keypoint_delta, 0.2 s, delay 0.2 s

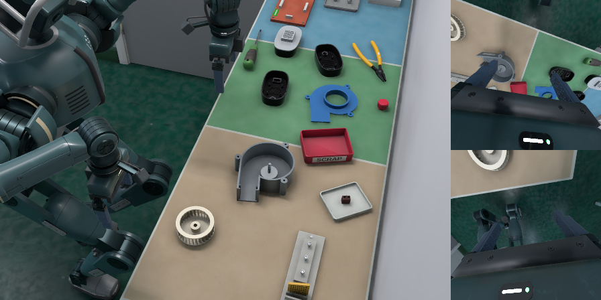R -255 913 647, 0 100 -1, -23 -1 -97, 110. L -16 817 961, 0 100 0, 24 0 97, 110. Base. Camera 1062, -2 76 65, 100 2 0

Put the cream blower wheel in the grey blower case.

R500500500500500499500500499 L500500500 B601559445
